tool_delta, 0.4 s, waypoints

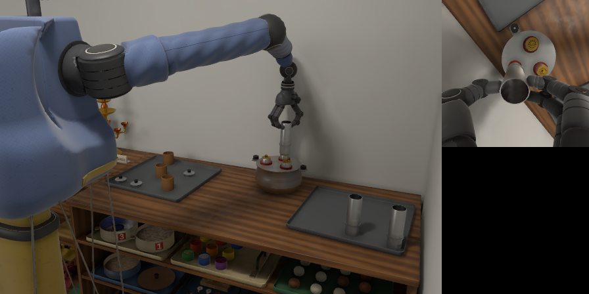R 294 550 1882, 0 100 0, -89 0 -45, 40, tips 0 -34 159, 15 28 159, -15 27 160. Base. Camera 823, 0 32 95, 100 1 0

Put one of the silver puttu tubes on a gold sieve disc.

R500500510500500500486t500506498i500495498m500496498 B500500500
